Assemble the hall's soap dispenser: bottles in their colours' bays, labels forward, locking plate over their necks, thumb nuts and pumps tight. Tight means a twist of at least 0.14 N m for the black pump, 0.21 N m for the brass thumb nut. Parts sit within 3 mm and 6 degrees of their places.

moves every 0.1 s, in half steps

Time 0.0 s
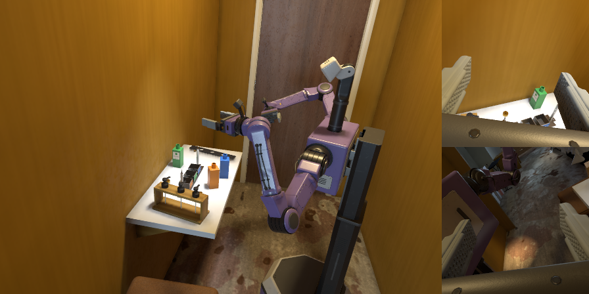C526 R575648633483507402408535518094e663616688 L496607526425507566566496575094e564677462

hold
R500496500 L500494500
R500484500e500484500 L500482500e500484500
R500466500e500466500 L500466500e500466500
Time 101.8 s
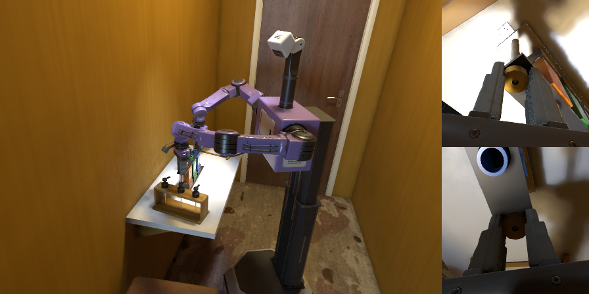C526 R477693639500600500406500534025e534617697 L461694568500600500459500591026e511622503

R498500502500596500500 L500500500500602500500
R498500502500616500500 L500500500500620500500
R498500502502620500500 L500500500500624500500
R498500502502620500500 L500500500500626500500
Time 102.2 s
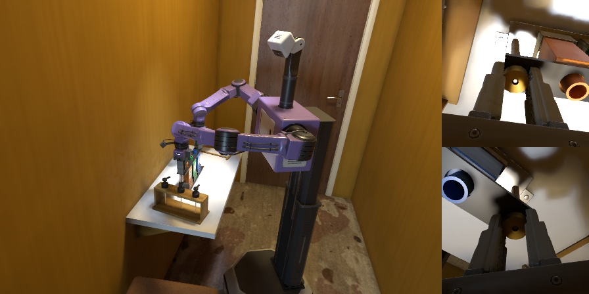C526 R477693639500600500450500586025e535618697 L461694568500600500532500595026e511620503

R498500502502620500500 L500500500500626500500
R498500502502622500500 L500500500500626500500
R498500502502622500500 L500500500500626500500
R498500502502622500500 L500500500500626500500
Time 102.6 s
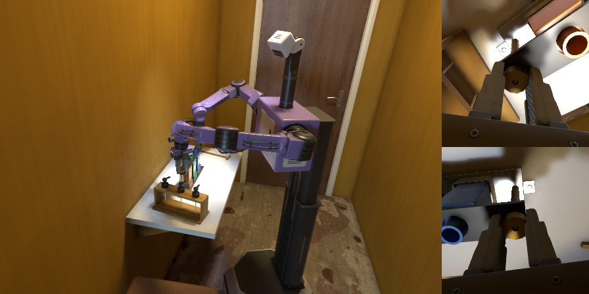C526 R477694639500600500523500597025e534618697 L461694568500600500590500543026e511618504

R498500502500622500500 L500500500500626500500
R498500502500622500500 L500500500500626500500
R498500502500620500500 L500500500500628500500
R498500502500620498500 L500500500500628500500
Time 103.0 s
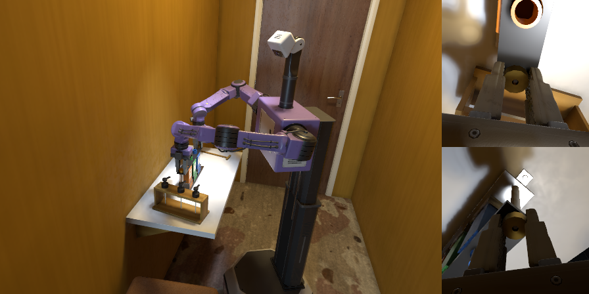C526 R477694639500600500583500555025e534619697 L461694568500600500593500465026e511617504

R498500502500614498500 L500500500500618500500
R498500502500598498500 L500500500500598500500
R498500502502584500500 L500500500500584500500
R498500502502578500500 L500500500500576500500
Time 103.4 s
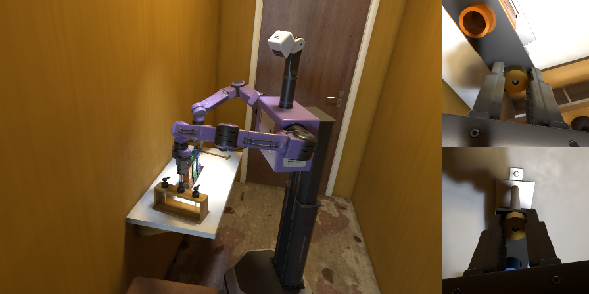C526 R477694639500600500600500500025e534619697 L461694568500600500556500417027e511616505

R498500502500566500500 L502500500500564500500
R498500502500542500500 L502500500500538500500
L500500500
hold
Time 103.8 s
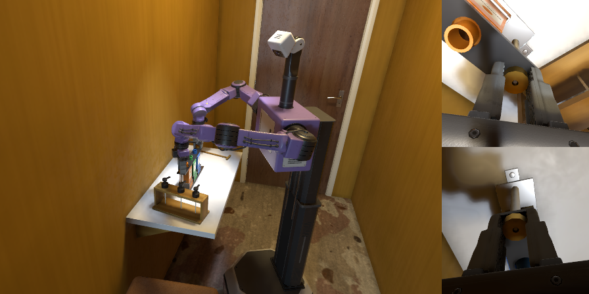C526 R477694640500600500597500477026e535620697 L462694569500600500536500407027e511616505

hold
L498500500500516500500
L498500500500534500500
L498500500500544500500
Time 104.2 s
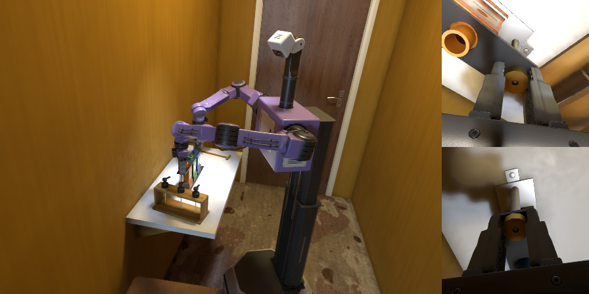C526 R477694640501600500597500477026e535620697 L462694568500600500524500403026e511616505

L498500500500544500500
L498500500500530500500
hold
hold
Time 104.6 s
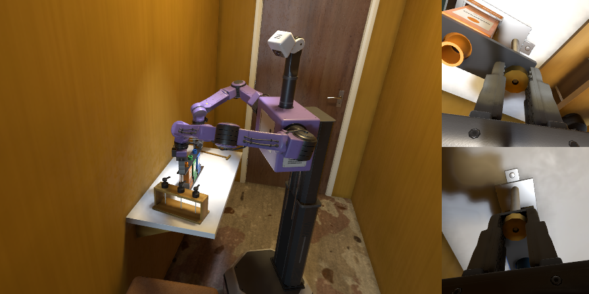C526 R477694640501600500597500477026e534620697 L461694568500600500509500400025e511616505

L500500500
hold
R498500498500502500514 L500500500500502500515
hold
hold
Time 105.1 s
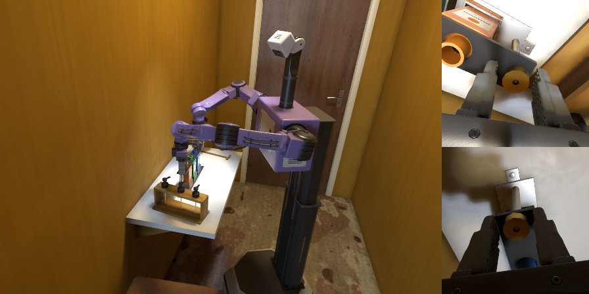C526 R477694640500600500597500476040e534619697 L461694569500600500508500400040e511616505

hold
R502498500 L500498500
R502488500 L500488500
R500476500502496500500 L500478498500496500516
